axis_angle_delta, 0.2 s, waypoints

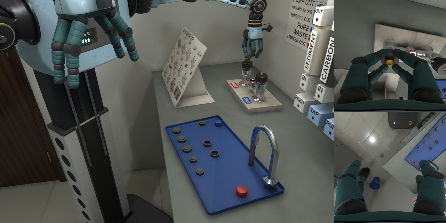R 366 -187 445, 0 0 -100, 0 100 0, 112, tips 19 -66 131, 19 66 131, -19 66 131, -19 -66 131. L 299 713 176, 0 0 -100, 80 -60 0, 8, tips 19 13 130, 19 -11 130, -19 -12 130, -19 12 130. Base. Camera 717 -435 586, -56 66 -51, 79 61 -7

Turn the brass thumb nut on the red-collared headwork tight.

right position: 0.0 0.0 0.0; rotation: 0.42 -0.83 0.36 0.1
left position: -1.1 0.4 0.0; rotation: 0.01 0.01 1.00 38.0; gripper: 1.2; thumb: 0.0 0.2 0.0; index: 0.0 -0.3 0.1; middle: 0.0 -0.2 0.1; ring: 0.0 0.3 0.1
base: 0.0 0.0 -0.1
